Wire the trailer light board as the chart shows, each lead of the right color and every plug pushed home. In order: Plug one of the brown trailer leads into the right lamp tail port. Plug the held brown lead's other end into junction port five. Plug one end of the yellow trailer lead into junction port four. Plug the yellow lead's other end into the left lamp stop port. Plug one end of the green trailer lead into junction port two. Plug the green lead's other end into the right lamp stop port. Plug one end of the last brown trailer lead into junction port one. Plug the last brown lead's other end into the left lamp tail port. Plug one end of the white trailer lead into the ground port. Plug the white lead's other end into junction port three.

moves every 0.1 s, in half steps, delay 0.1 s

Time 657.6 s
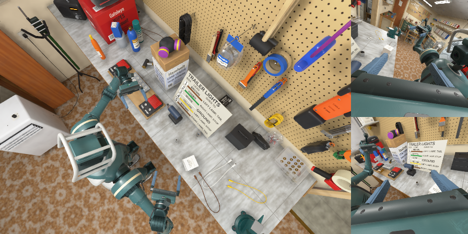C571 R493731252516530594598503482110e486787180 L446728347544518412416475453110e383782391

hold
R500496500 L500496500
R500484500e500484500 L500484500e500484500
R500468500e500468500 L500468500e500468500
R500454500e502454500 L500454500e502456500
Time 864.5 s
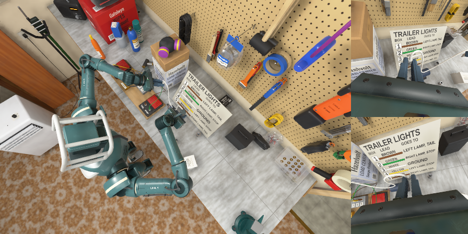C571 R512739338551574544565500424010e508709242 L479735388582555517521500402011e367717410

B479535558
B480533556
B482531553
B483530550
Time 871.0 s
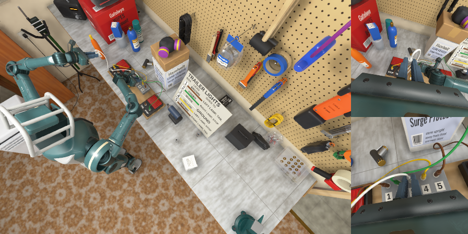C571 R432799429553574543563500423010e441740343 L377726433560555558570500428011e271715397

R500516500
R500520500
R500522500
R500524500
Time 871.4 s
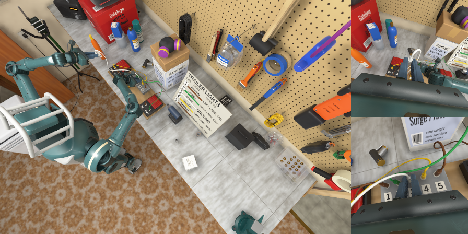C571 R432799429553573543563500423010e440740343 L377726432560555558570500428011e271715397

R500520500
hold
hold
R500508500500500502500
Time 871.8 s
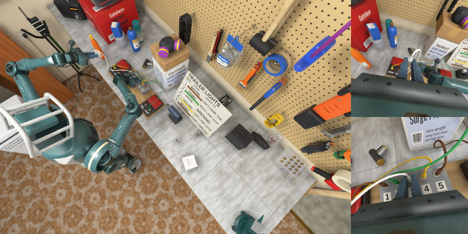C571 R432800429553572543563500423010e440741343 L377726432560555558570500428011e271715397

R498498500
R498496500500500500500
R498494500
hold
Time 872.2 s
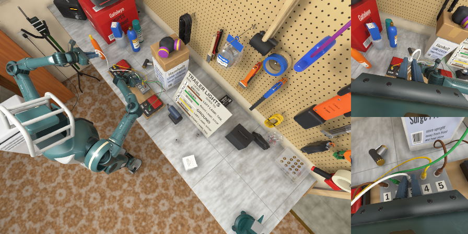C571 R432800429553572543563500423010e440741343 L377726433560555558570500428011e271716397

hold
R500500500
hold
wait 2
R500500500500500500515
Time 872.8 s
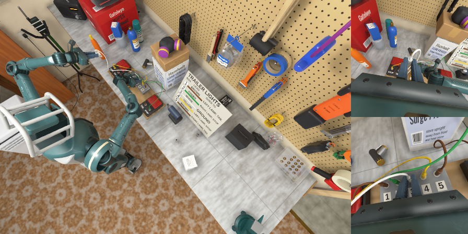C571 R432800429553572544563500423010e440741343 L377726433560555558570500428011e271715397

R500500500500500500511
hold
hold
R498498498 L500502500
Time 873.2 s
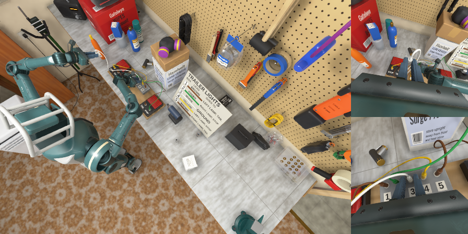C571 R432800429553572544563500423021e440741343 L377726433560555558570500428011e271715397

R489480490500496502500 L505514495498502502500
R481456479498492502500 L512530490498506502500
R476438460493482503500 L523560482495514503500
R475428443489468504500 L533588473495522505500
